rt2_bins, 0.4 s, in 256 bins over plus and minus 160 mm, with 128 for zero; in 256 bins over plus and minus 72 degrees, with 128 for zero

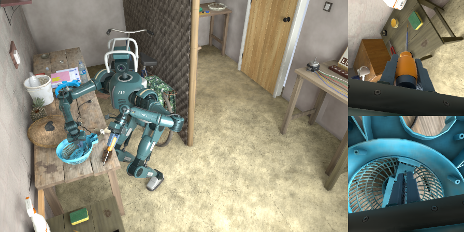R 453 -30 81, -15 -11 -98, -77 64 5, 5. L 440 334 310, 70 13 -70, -69 -10 -71, 30. Base. Camera 1021 1305 1349, -59 -52 -62, -65 76 -1

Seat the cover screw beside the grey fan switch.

0 131 128 129 116 133 95 243 128 128 128 128 128 128 255 128 128 128
